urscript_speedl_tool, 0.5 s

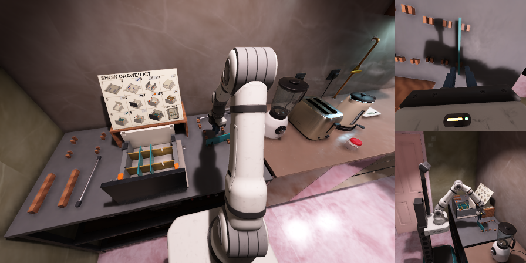R 107 608 600, -1 100 0, 45 1 -89, 22. Base. Camera 739, 0 71 70, 100 0 0

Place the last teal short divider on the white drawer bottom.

speedl(in_tool([0.052, 0.002, 0.056, 0.00, 0.00, 0.18]), a=5)
rq_move(204)
set_base([0.000, 0.000, 0.000])
